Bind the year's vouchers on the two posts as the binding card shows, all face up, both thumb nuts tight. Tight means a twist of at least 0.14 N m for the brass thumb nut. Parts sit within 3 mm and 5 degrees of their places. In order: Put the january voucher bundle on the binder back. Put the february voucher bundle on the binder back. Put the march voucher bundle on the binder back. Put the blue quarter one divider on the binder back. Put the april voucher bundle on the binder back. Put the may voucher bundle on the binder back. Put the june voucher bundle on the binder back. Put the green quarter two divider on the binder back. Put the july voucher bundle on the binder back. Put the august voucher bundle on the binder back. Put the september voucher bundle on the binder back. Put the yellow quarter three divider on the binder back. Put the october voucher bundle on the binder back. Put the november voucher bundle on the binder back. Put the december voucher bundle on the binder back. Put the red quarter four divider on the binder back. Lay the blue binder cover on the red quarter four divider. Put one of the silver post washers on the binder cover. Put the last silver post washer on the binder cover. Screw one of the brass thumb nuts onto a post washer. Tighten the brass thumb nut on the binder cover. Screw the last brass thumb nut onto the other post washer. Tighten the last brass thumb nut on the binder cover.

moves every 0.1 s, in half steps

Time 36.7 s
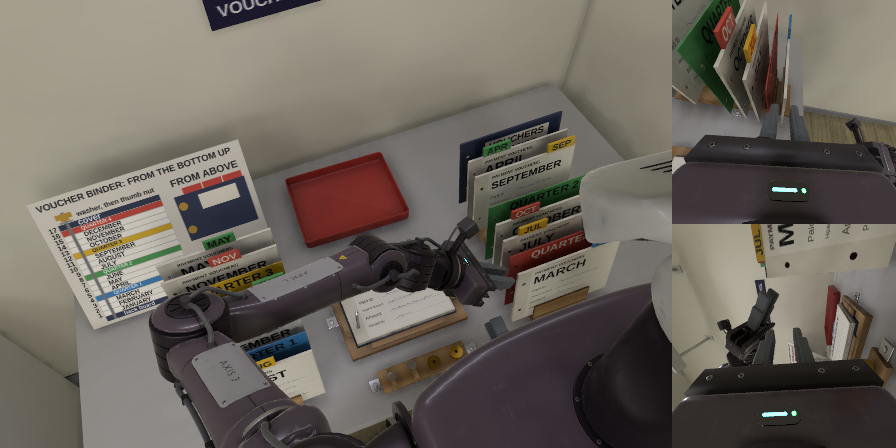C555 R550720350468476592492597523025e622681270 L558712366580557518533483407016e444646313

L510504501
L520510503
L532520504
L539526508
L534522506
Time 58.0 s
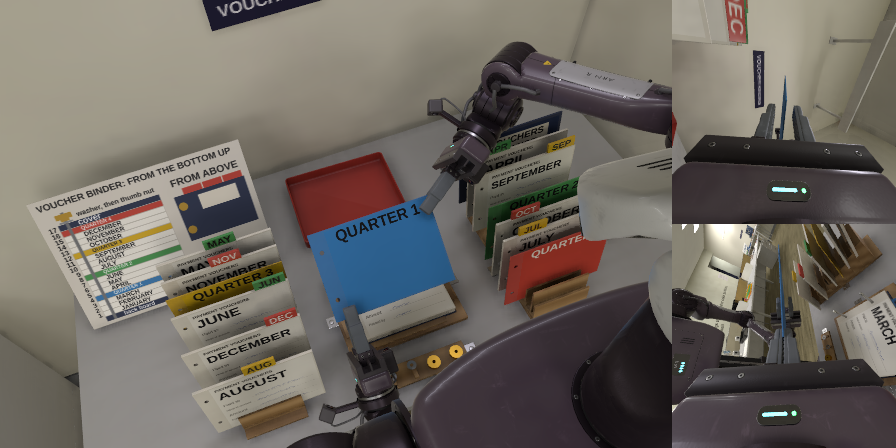C555 R520677379438533429481582555001e610628370 L488692346473442577519418445025e481686235

hold
hold
hold
hold
R498498496500500500515
hold
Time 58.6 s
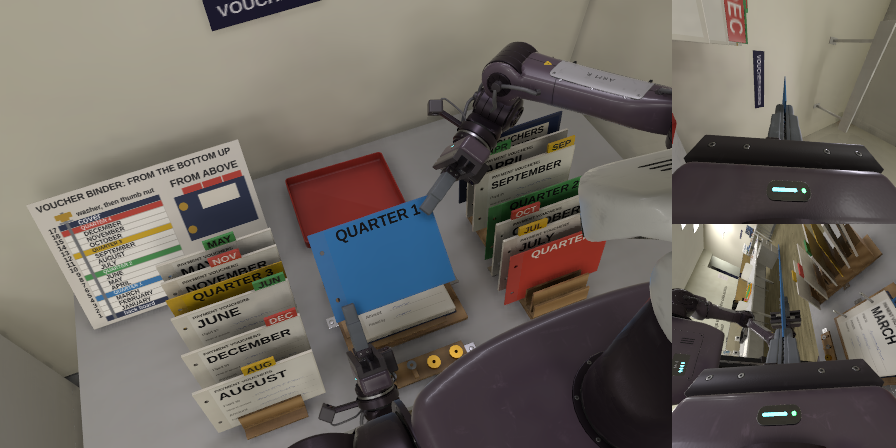C555 R521677379438533429481582555001e610628370 L488692346473442577519418445001e480687235

R500498496
hold
hold
hold
R500498498 L500498498
R504496504
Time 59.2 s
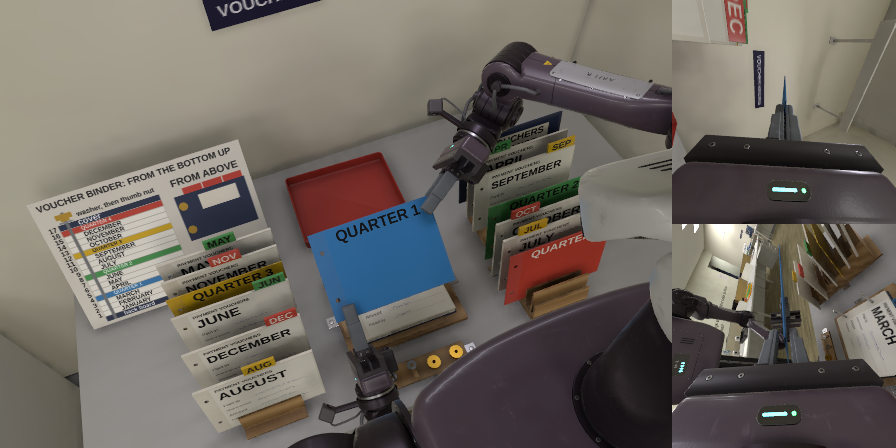C555 R521677379438533429481582555016e610628370 L488692346473442577519418446001e480686235

R513492509e496476504
R521486521502500500500e496462504
R528482528508498501500e496452504 L500500498
R524482525522496501500e508454501 L504508504496500498500
R513490515536494500500e520464497 L509520511488500495500
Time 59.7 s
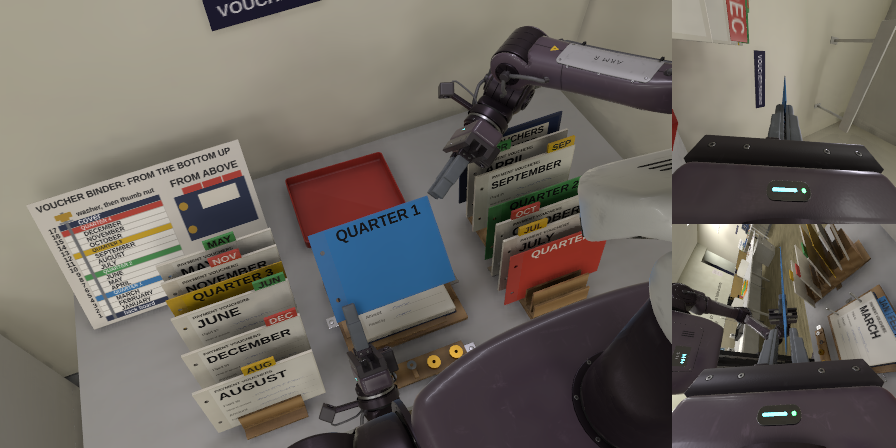C555 R526674386439539431480577561016e611618371 L488693347473443578519418447001e480687235

R492512499546492501500 L515542521475500490500
R473534486554492501500 L522560529463500486500
R452560475556492500500 L526570534457500485500
R438578470556492500500 L529574538457500485500
R432590466554490501500 L528576536457500485500
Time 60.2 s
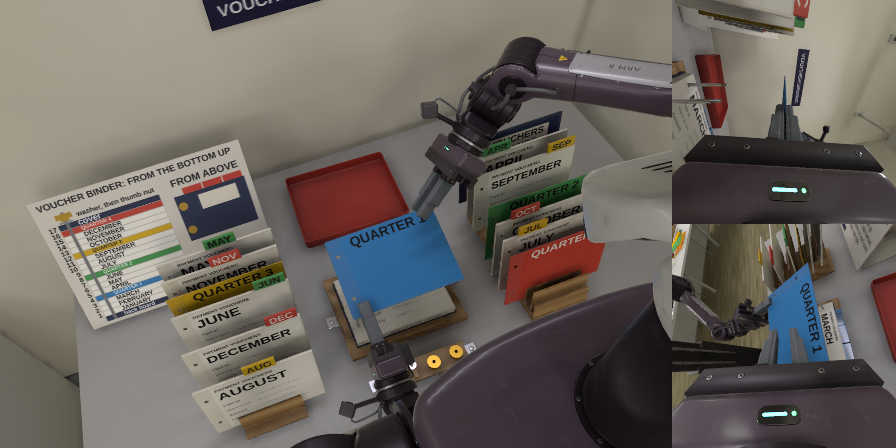C555 R517686382444568453474540588016e616619370 L494709355468475591508403477001e482687236

R430590466554492501500 L526572530461502486500
R432588466550494501500 L519562519471502490500
R436584468540494501500 L511548509484500493500
R442576474526496500500 L504530504
R453564479514498501500 L500516500498500498500
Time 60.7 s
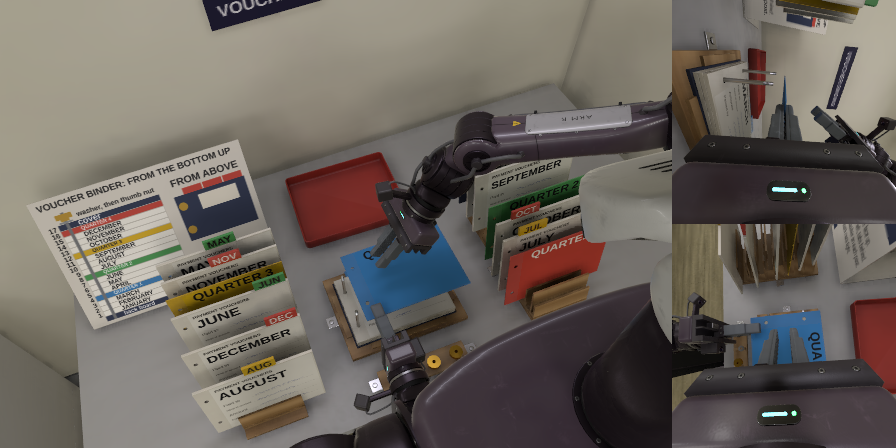C555 R499710375446581479467503594016e606628371 L499725361467499594500400499001e487688239

R469544486
R483526489502500500500 L500500498
R494512494
R498504496
hold
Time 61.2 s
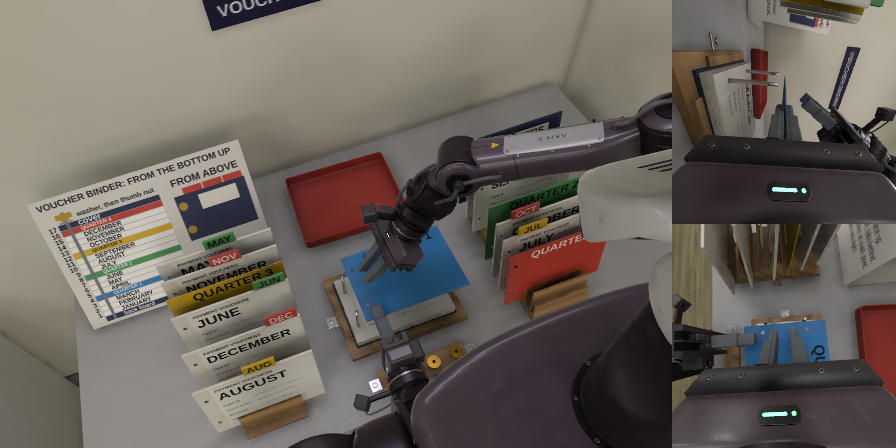C555 R494717373446582481467500594016e601631371 L499726361467500594500400500001e487688239

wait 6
R500498500
hold
hold
hold
L496502496
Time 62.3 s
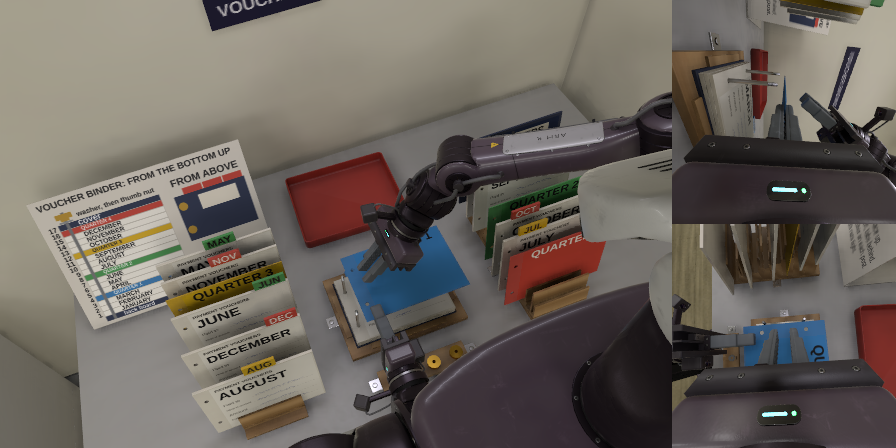C555 R494717373446582481467500594016e600631371 L499726361467500594500400500001e487688239

L488504495
L479506491
L477506489
L481506491
L488508495
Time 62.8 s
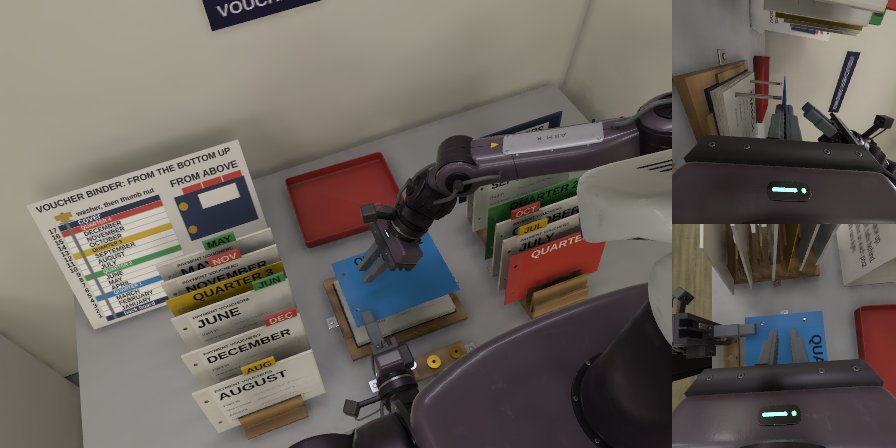C555 R494717373446582481467500594016e600631371 L494728359467500594500400500001e484688238

L494508496
L500508498500500502500
L502512498499500508500
L500518498495500514500
L500516498495500514500
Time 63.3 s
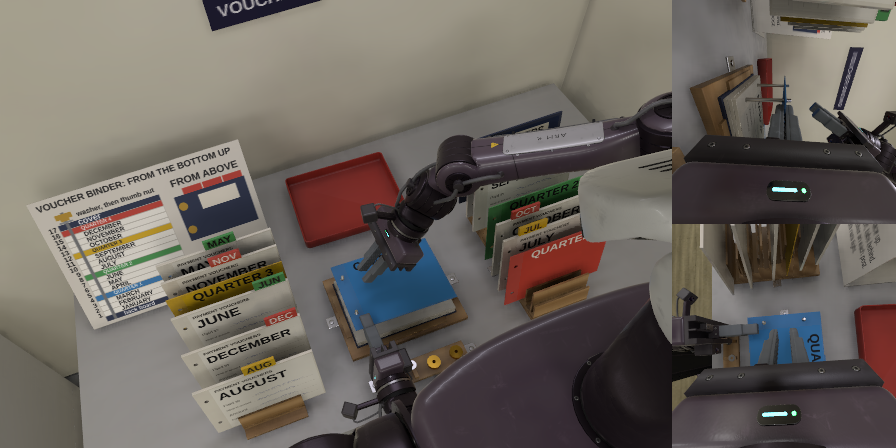C555 R494717373446582481467500594016e600631371 L493732359467500594507400503001e485688239

L500510498497500512500
L500506498
L500500500500500502500
hold
hold
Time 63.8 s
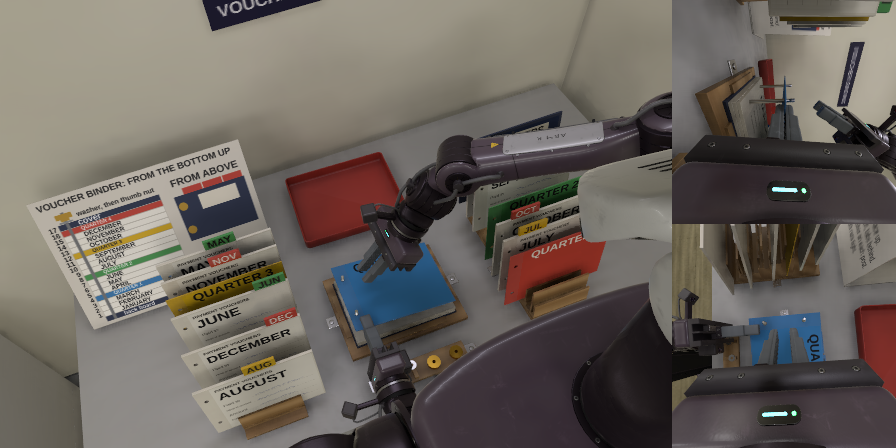C555 R494717373446582481467500594016e600631371 L493733359467500594512401504001e485689241

R499494490497504508509 L502500498500500500540
R495490480491510519500 L500500498500500500540
R494480468482520531500 L502498498500500500540
R493468460475526544500 L502498498500500500540
R497458460471530552500 L502498498500500500540
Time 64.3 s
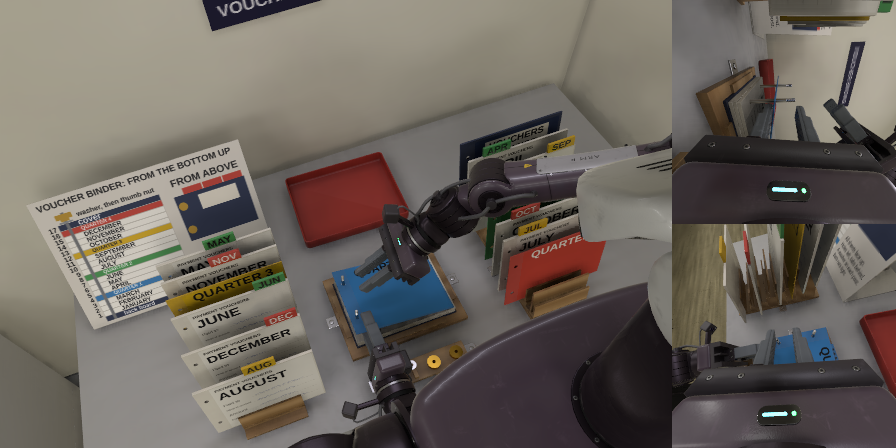C555 R492711366423561481482508598025e613639367 L493733359467500594512401504040e485689241

R502452464470532556500 L500498498500500500540
R510446471470534558500 L500498498500500500530
R519444479470534558500e564550440
R531444486470532558500e552546441
R539446489470532558500e542550437 L500500496
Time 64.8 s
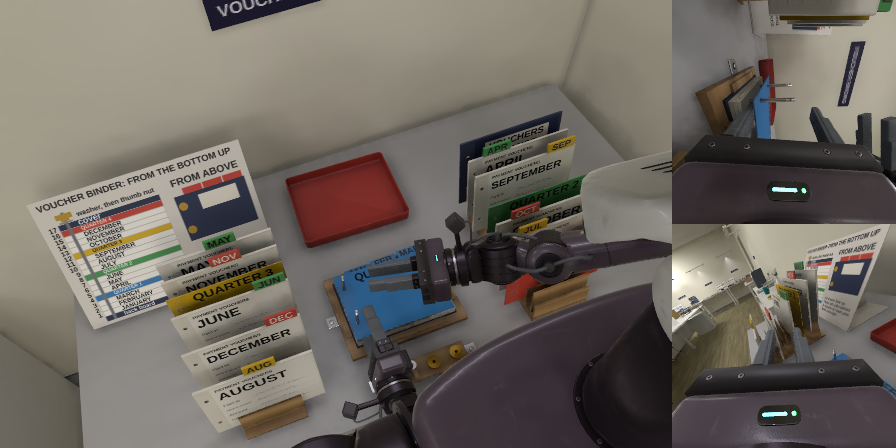C555 R498697361400509499502532595025e633653351 L494733359467500594512401504077e485689240

R548452493468534558500e530554434 L501500490
R552460495468534558500 L505498480
R558472496470534558500 L512490465
R562482496470534558500 L515480457502502502460
R570490496470534558500 L518460467503512512460
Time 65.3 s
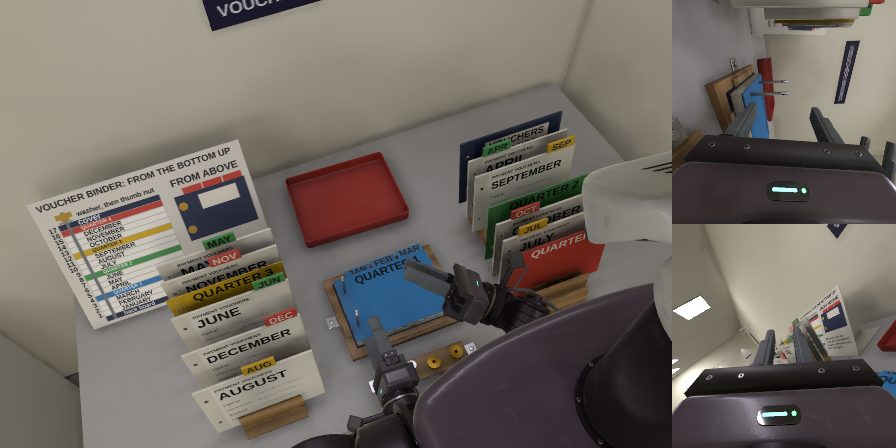C555 R514689360414462534505561579025e637669332 L497730352469499595514401503077e484687236

R578500495470534558500 L521442485501526522460
R586510495470534558500 L524430504504540534500
R590518492470534558500e453560359 L529428520505550542460
R592528490470534556500e443548333 L538432538505556548460
R591534488471530552500e435528334 L547438551505556548500
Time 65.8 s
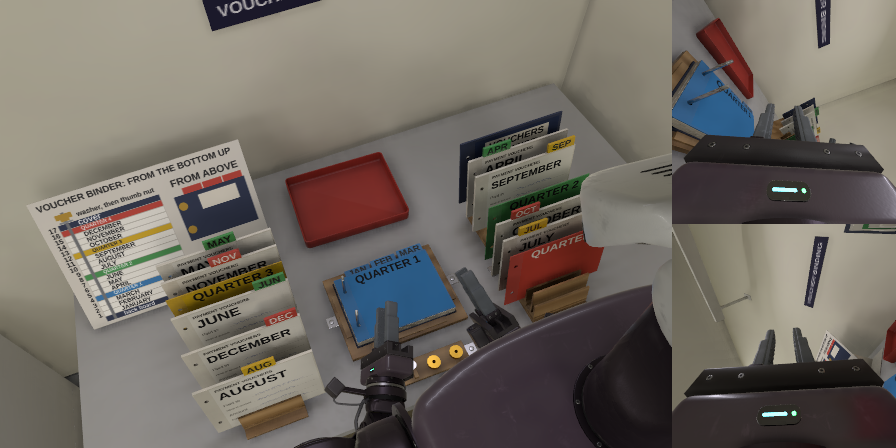C555 R538694359456442569488579560025e627685298 L505712357513492599547412487020e457680237

R573532489478524539500e439510368 L557444573505558548500
R548524493487516523500e452500413 L562452588505558548500
R524514496493508512500 L562458596505558550500
L562462594505558550500
L558464590503556550500
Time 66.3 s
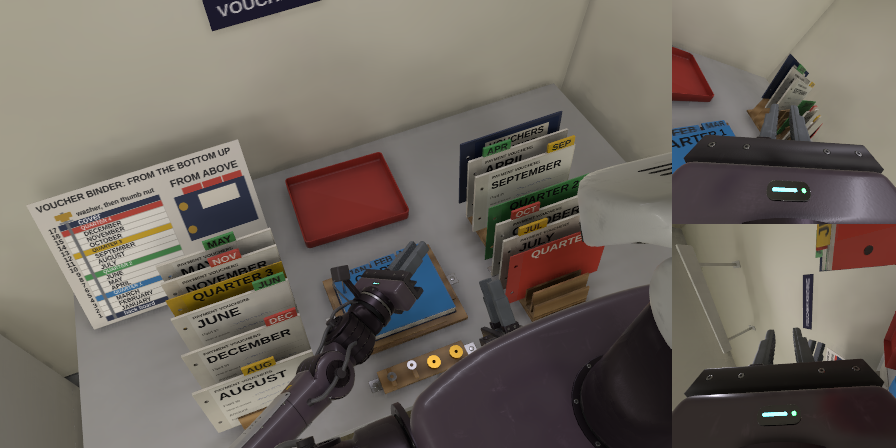C555 R547698358473443577481582554025e617686278 L522700381562505578565441452016e439672263

L554464585503556550500
L549466583503558550500
L545468583503558550500
L539468584503556548500
L535470580503556548500
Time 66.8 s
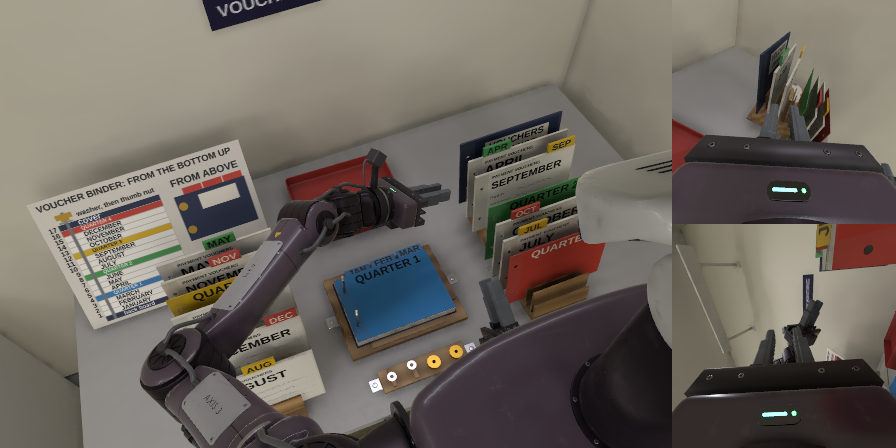C555 R547698358473443577481582554025e617686277 L534692404584538538550472418016e441655305

L533478570503548544500
L532486558502538536500
L526496534501524522500
L519500515501510510500
L508504501
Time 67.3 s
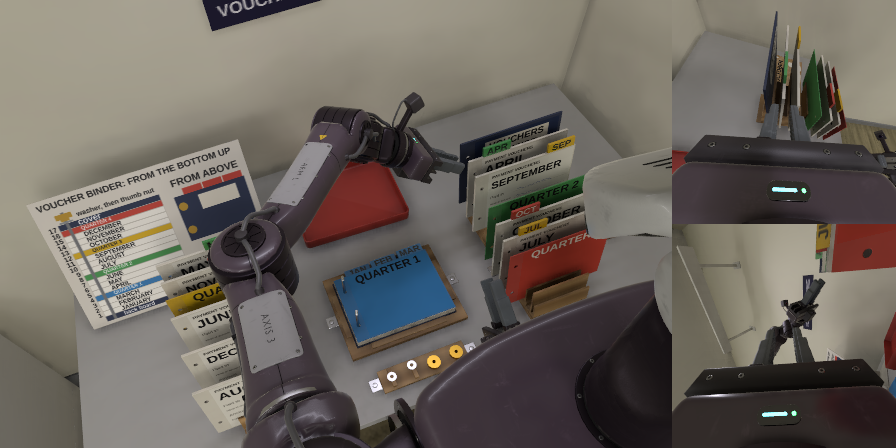C555 R547698357473443577481582554025e617685277 L542691415581556517532482407016e464633329

hold
L498500498
hold
hold
L500498498
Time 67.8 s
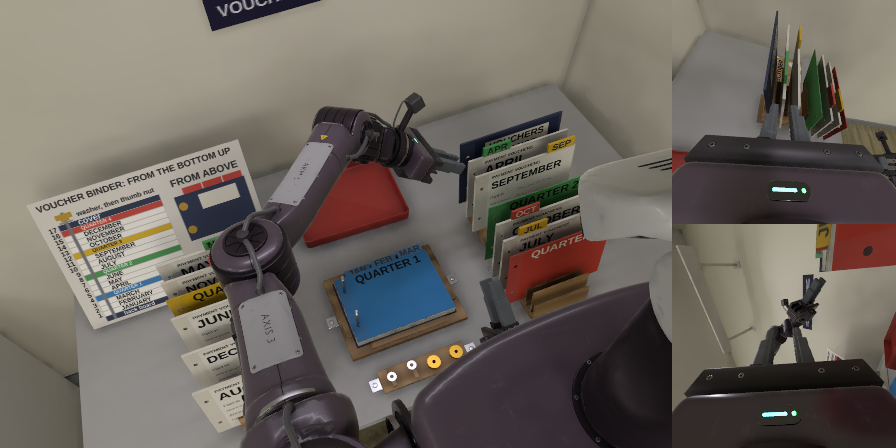C555 R547698358473443577481582554025e617685277 L541691415581556518532482407016e464633330

hold
hold
hold
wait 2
L502496496
hold
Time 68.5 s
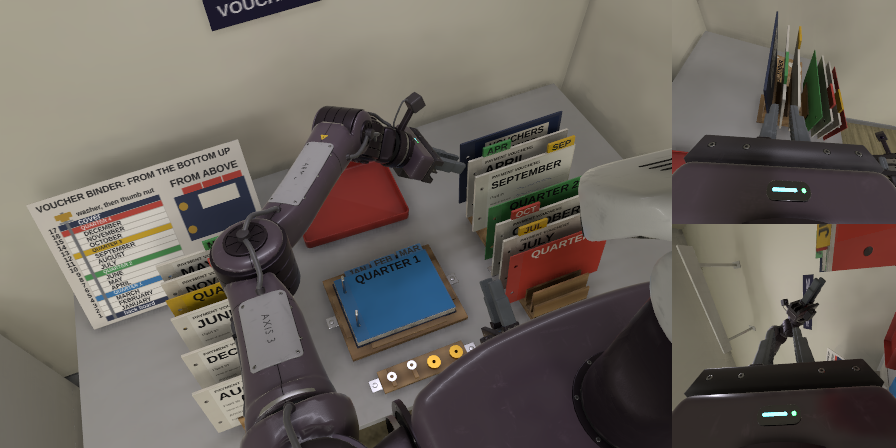C555 R547698357473443577481582554025e617685277 L542691415581556518532483407016e464633330

L500498496
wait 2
L506504498
L516512501
L530520504
L540524505
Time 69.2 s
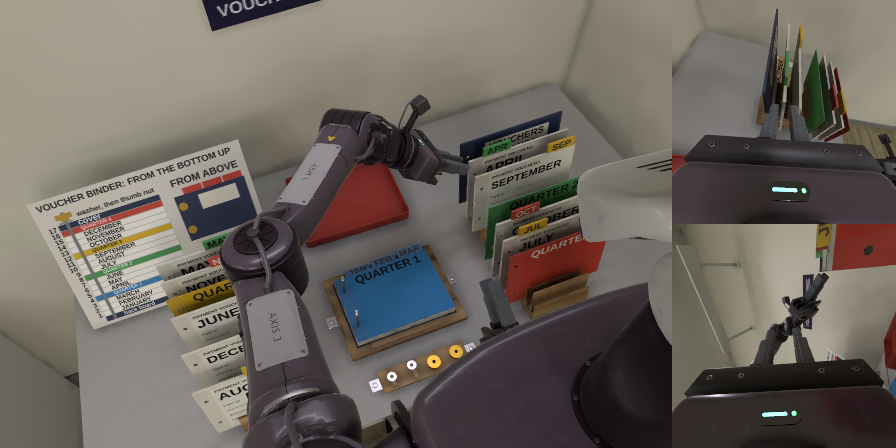C555 R547698357473443577481582554025e617685277 L545693416581556518532482407016e468634331

L534522504
L522516503500500502484
L510506499
hold
hold
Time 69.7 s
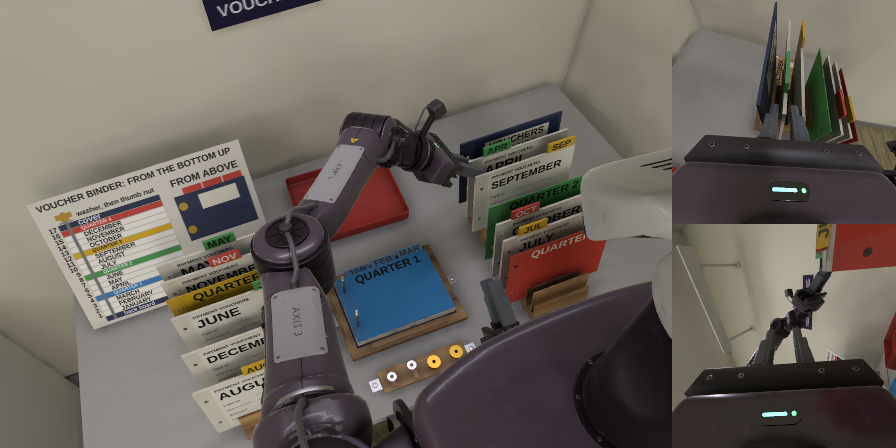C555 R547698358473443577481582554025e617685277 L551697417580557517532483407015e475635332

hold
hold
L498496496
L496490496
L492480497
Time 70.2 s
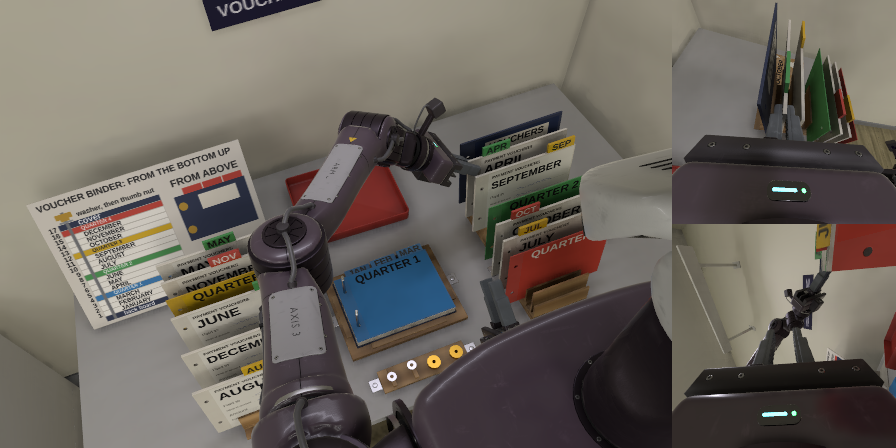C555 R547698358473443577481582554025e617685277 L550696417580557517532483407005e475635332

L478462495
L457450491
L429446481
L406452472
L387464463
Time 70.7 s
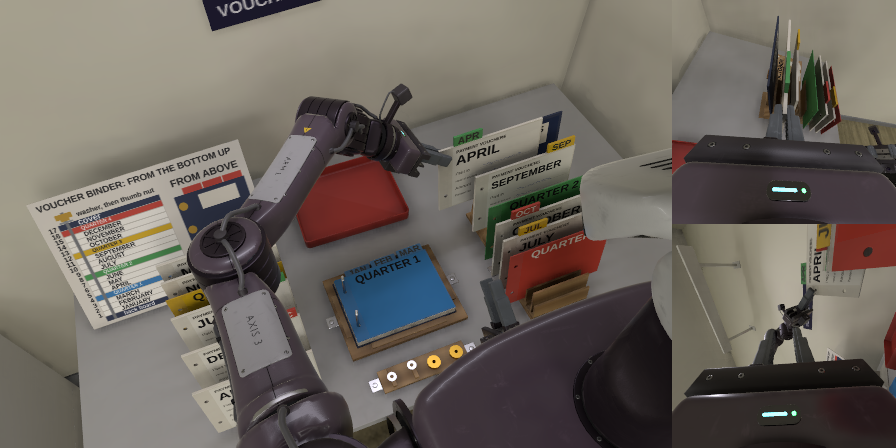C555 R547698357473443577481582554025e617685277 L532684413580557517533483407005e459630328

L381478458
L379486456
L381488454500500498500
L393490451496500496500
L408492446486500495500
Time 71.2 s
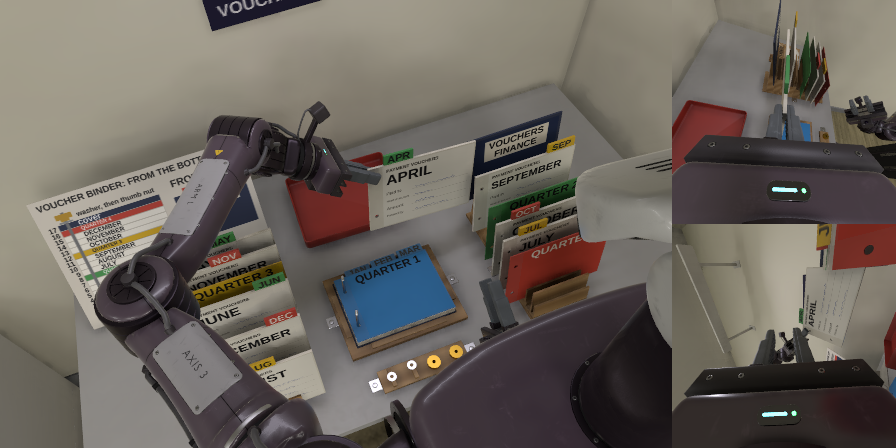C555 R547698357473443577481582554025e617685277 L500681401581556516533480408005e437627314

L446492435471500490500
L479492425457500485500
L503490422447502481500
L511488421442502478500
L515488421442500478500
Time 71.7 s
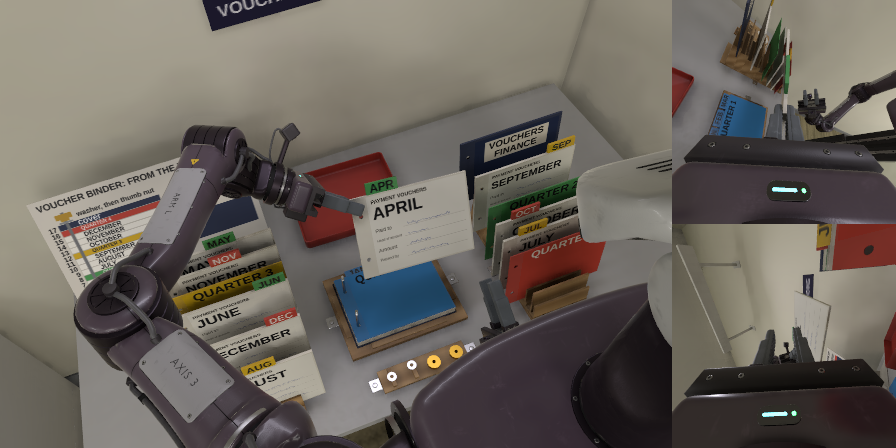C555 R547698357473443577481582554025e617685277 L496679382589545493526437426005e433625310

L513488427449500481500e496504494
R502498498 L511490445463500486500e494500494
L508494465475500492500e498498498
L507496482488500495500e500500504
L503498492496500496500e502500504
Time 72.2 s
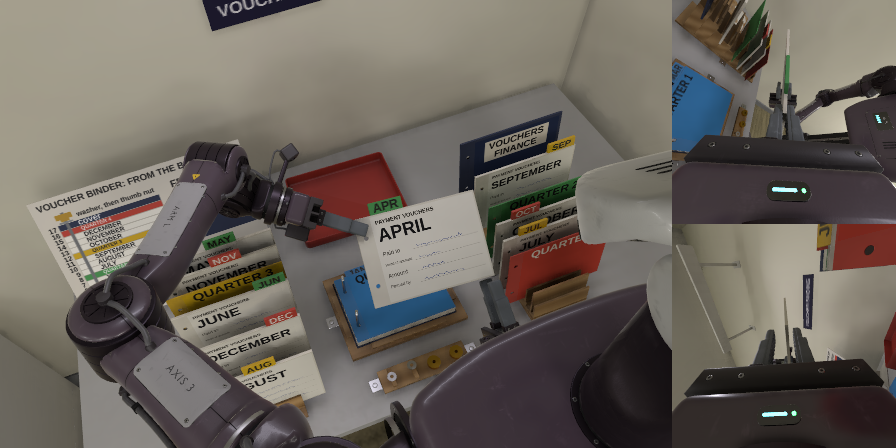C555 R547698357473443577481582554025e617685277 L497677371593533483519419445005e431626308

L504498496498500498500
hold
hold
L502498498
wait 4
L504498498
L506498498
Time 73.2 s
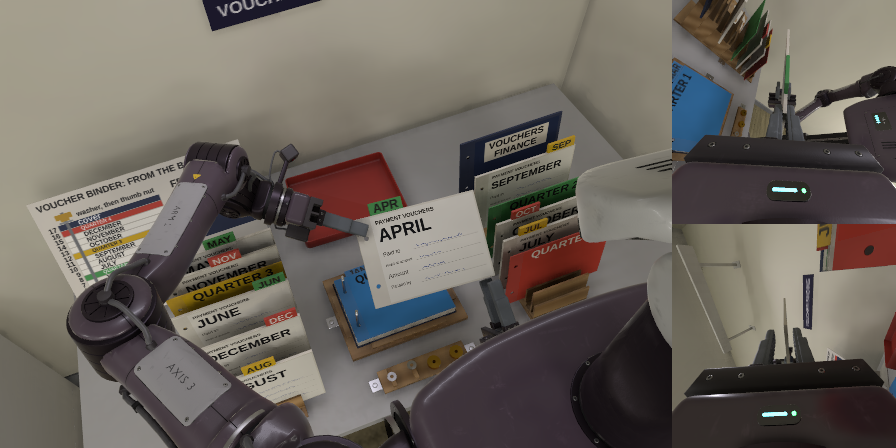C555 R547698357473443577481582554025e617685277 L497677371593533483519418446005e431626308

hold
hold
hold
R498496502500502502500 L502498498
R493492508500504502500e488504495
R487486515500506504500e482504493
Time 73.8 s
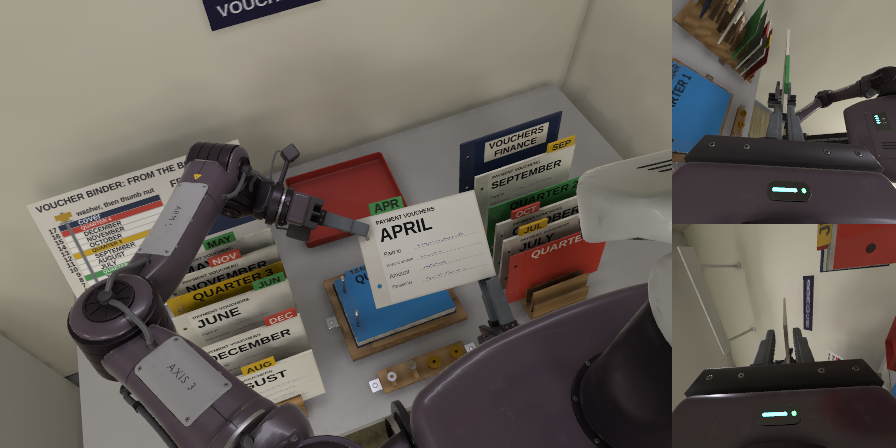C555 R546697359474443578481582554025e616686277 L498678371593533483519418446005e432626308

R483482517498506506500e476506498
R487486515498506504500
R493490510498504502475
hold
R500498500500500502500
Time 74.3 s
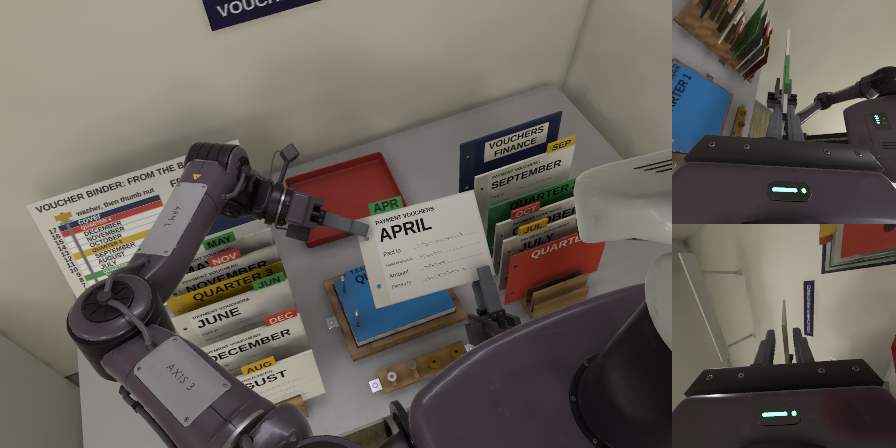C555 R543694362480443579481582554025e612687277 L497678371593533483519418446005e432626308

hold
hold
hold
hold
hold
L504498498500500500514
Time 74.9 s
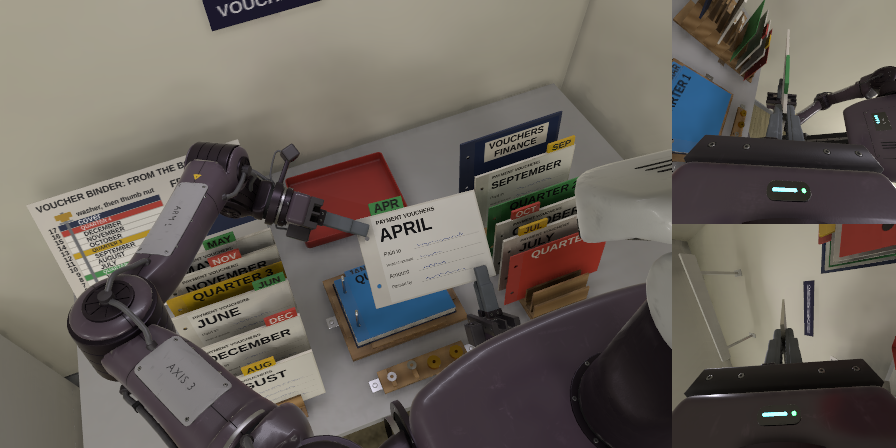C555 R543694362480443579480582554004e611687276 L498677371593533483519418446005e432626308

L502498498500500500511
hold
hold
hold
L494496498
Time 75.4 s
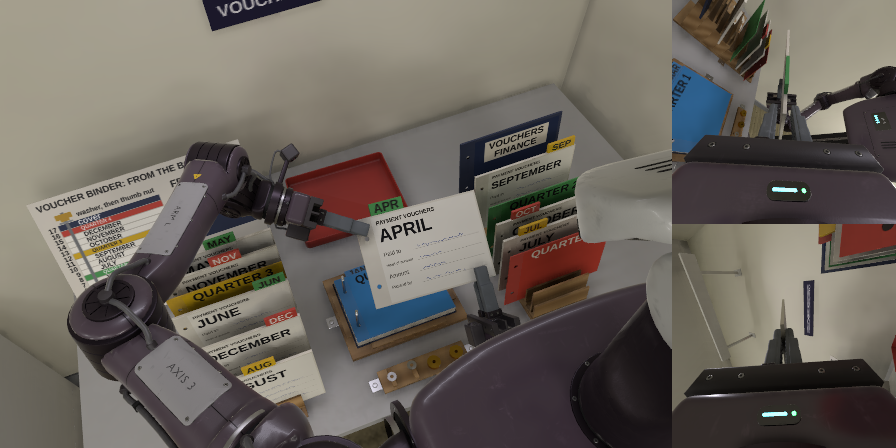C555 R543694362480443579481582554004e612687277 L497677371593533483519418446019e432626308

L482492501
L466484504504502504507
R502500500500500500500 L458480505509504509500
R500506504496500498500 L466484504519506521500
R499518508488498495500 L480494499530510534500
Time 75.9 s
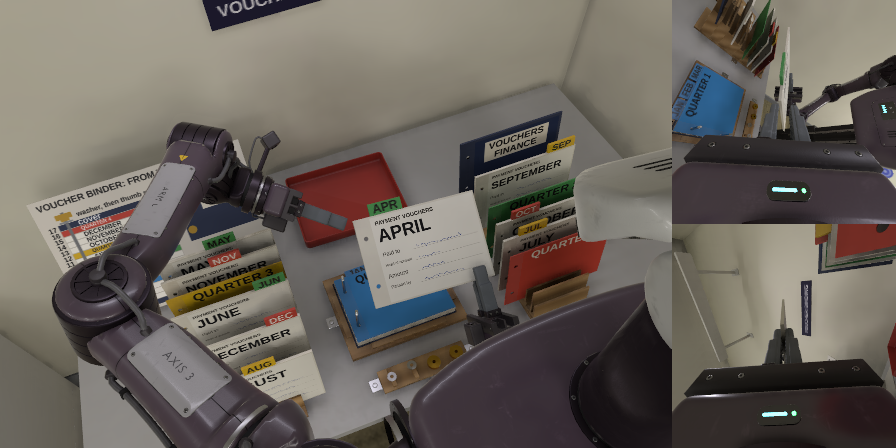C555 R542696363479445581482584552004e612687277 L488674373588545484526427436016e431617309

R493536516475496492500 L492514495537514544500
R487554523465496486500 L497534492541516547500
R486566529459496485500 L499552490543516547500
R486570531457494483500 L497566488543516547500e482488471
R486570527459494483500 L497570488543516547500
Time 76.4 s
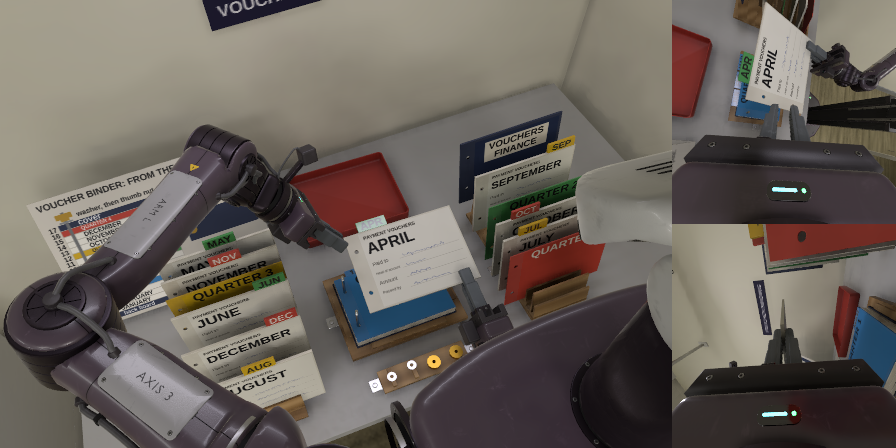C555 R538713371470481593494598518004e619686280 L486687371558582499536473411016e426612301

R487564523463496486500 L499568490541514543500
R491554517473498492500 L497570492530510534500
R497546508484498495500 L498570494519506523500
R498532502 L500554498
R500516500 L502536498502500504500
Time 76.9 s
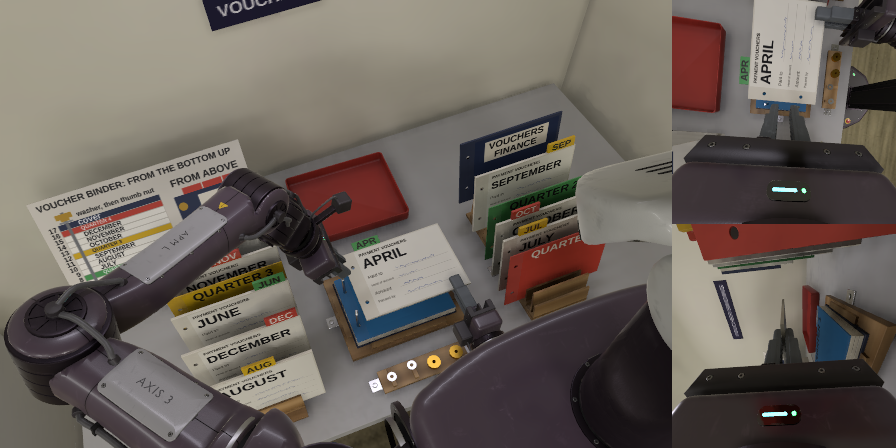C555 R536725374467500594500600500004e619686282 L486705370539591513533500406016e424615299

R502504500500500500500 L500518498
L502504498
hold
hold
L502500498
hold
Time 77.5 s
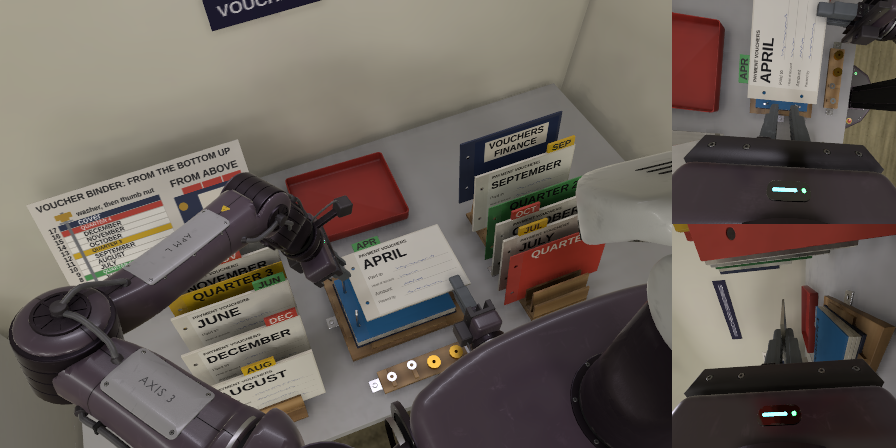C555 R537726374467500594500600500004e619686282 L486706370538591513533500406016e425616300

hold
hold
R496500496
R488504493
R479506491
R475506490
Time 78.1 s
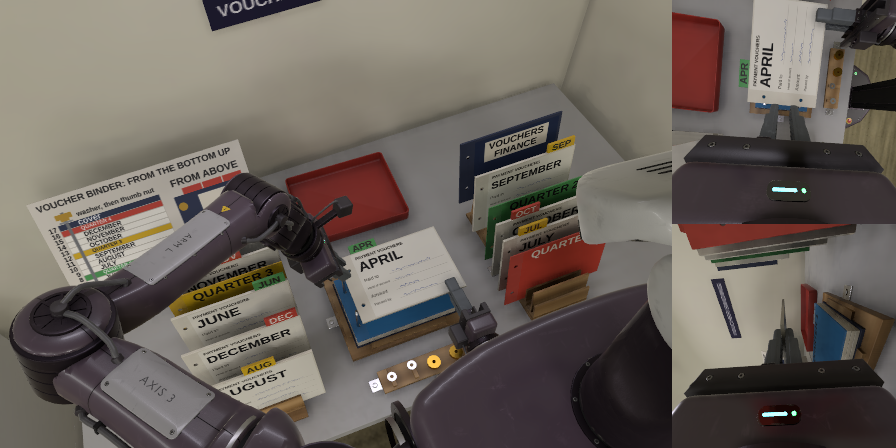C555 R534727373467500595500600500004e616687282 L486706370538591513533500406016e425616300

R481506491498498500500
R492508495
R500508498
R502510498502500498500
R500512498505500488500
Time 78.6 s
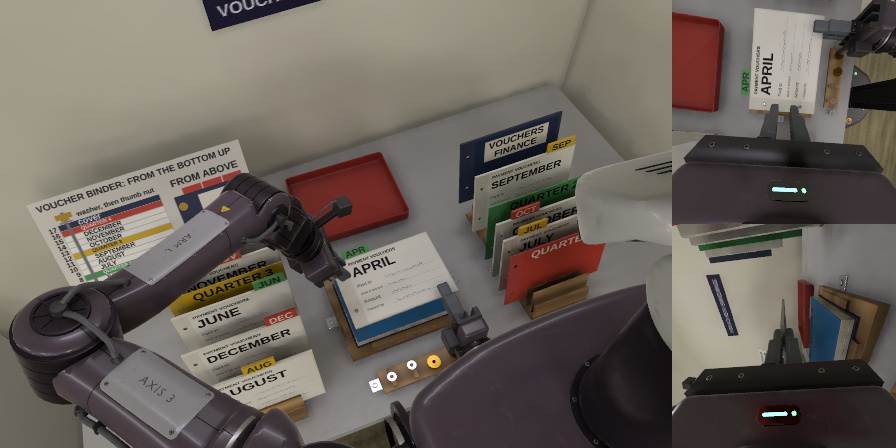C555 R531729372467501594502600499004e613688282 L486706370538591513533500406016e425616300

R498514498509500481500
R498512498509500481500
R500508498505500486500
R502502498504500494500
hold
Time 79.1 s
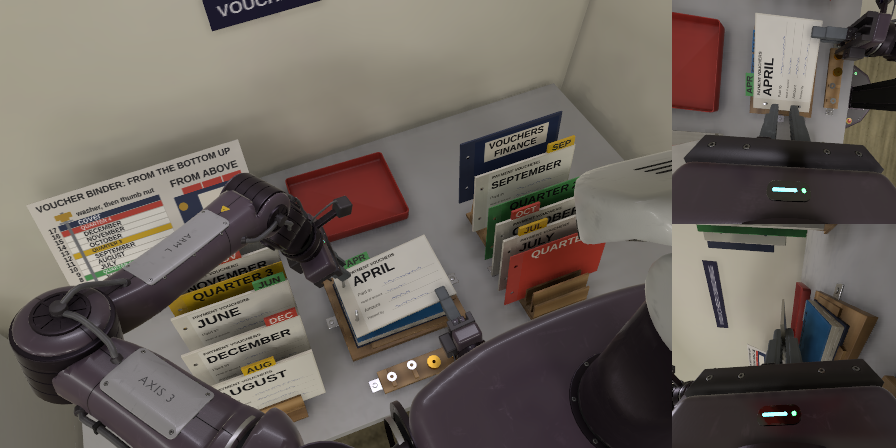C555 R530732372467501594516599505004e611689283 L486706370538591513533500406016e425616300

R502498500500500500500
hold
hold
R502498498
hold
R502498498500500502540 L510498497502498494509
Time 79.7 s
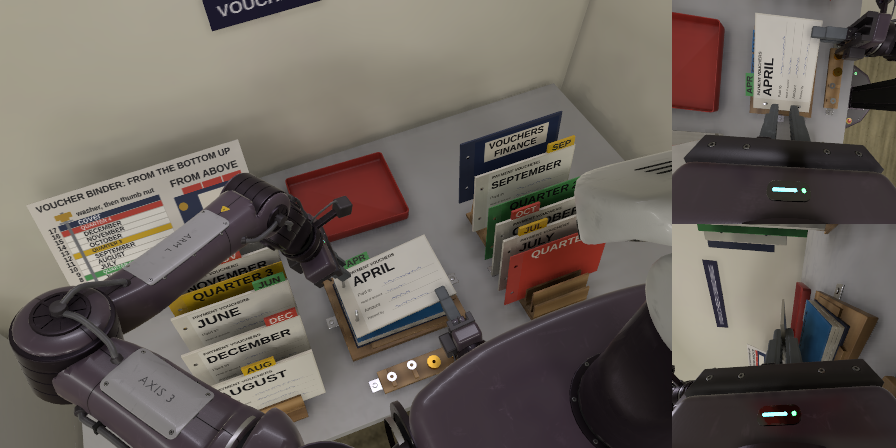C555 R530732372467501594516599505004e611689283 L486706370539591513533500406016e425616300

R502498498500500502540 L522496495503494486500
R502498498502500500540 L539496487506486472500
R502498498502500500540 L559490484511476455500
R502498498500500500540 L567484480512468443500
R500498498500500500540 L565474482514466437500
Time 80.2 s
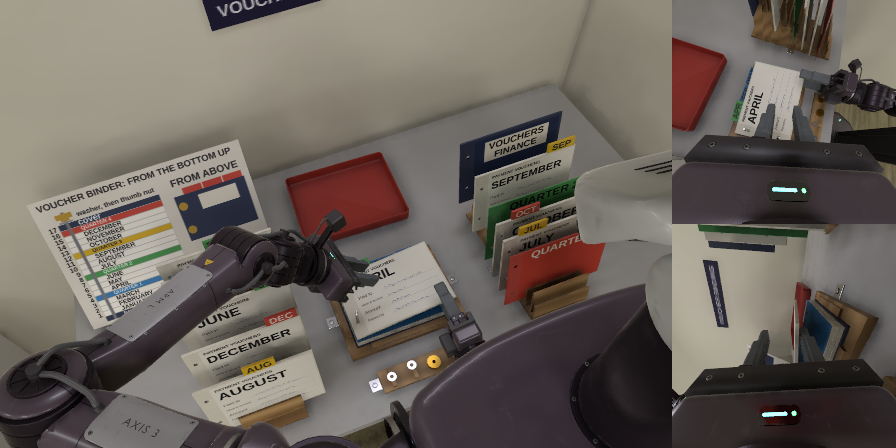C555 R530732372467501594516599505050e611689283 L499704366565569530550491414025e419625287

R502500500500500500536 L557466484516466435500
L547460485516466435500
L533458484516466435500e498538440
R502498500 L521456483516466433500
R504498494 L511458479514466433500
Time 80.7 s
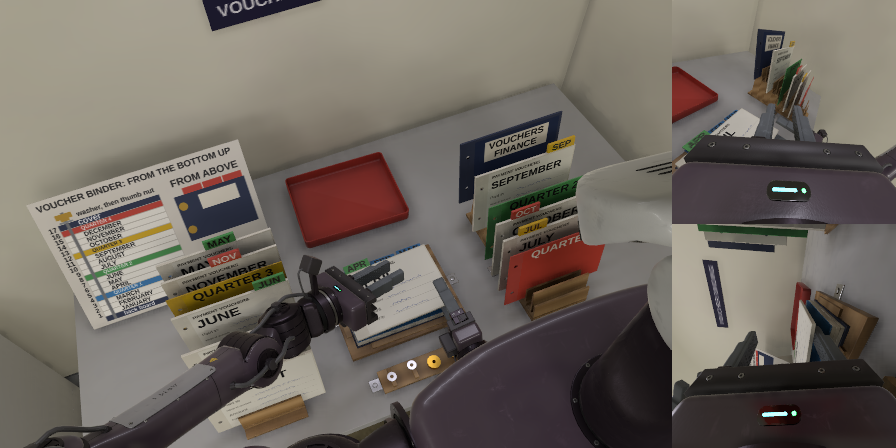C555 R530732372467501594516599505078e611688283 L509693362578517560562465429025e417637269

R507500486 L503464478514464433500
R512496473 L499472478516464435500
R515488459 L492484474516464435500
R513472459506494498500 L486492471516464433500
R504450468511482489500 L478500463516466435500
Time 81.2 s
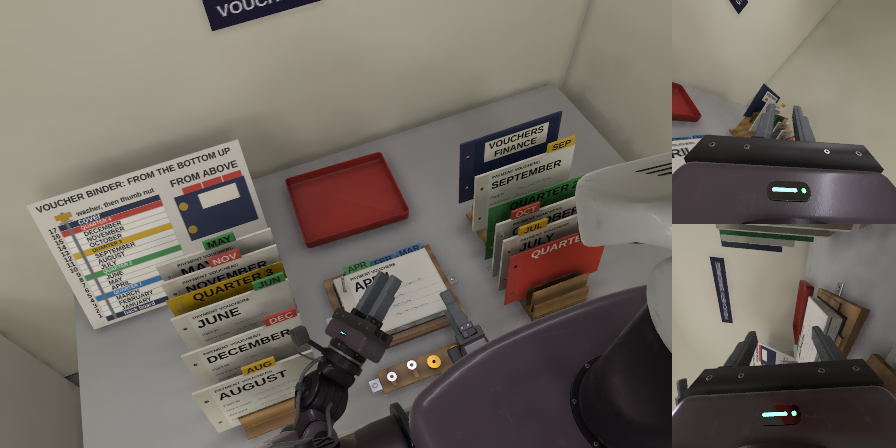C555 R533728364463499593518598508078e616686280 L505688355549467581552437443025e426658262

R489434483519468481460 L471508460514466435500
R478432493524456474460 L465514458514466435500
R464432502530448470460 L461524452514466437500e626594432
R446436509532446468500 L458534447514466437500e649580410
R425440515534444468500 L460538444511470445500e645556421
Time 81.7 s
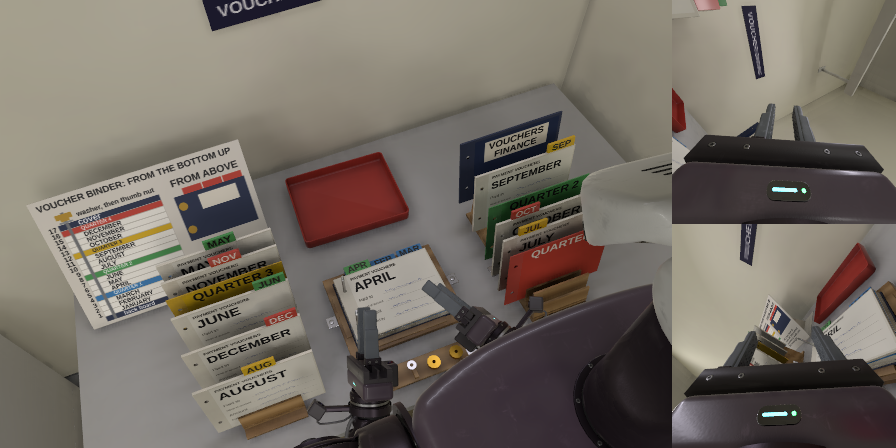C555 R522710364426494567532584543077e637679300 L495694343496443582526420446025e455682247

R403448522534442466500 L469530456508478461500e615530445
R392456531532442466460 L480520475505486478500e574514469
R390460535532442466460 L491510491e535506488
R394464533534442464500
R400464532534442464500
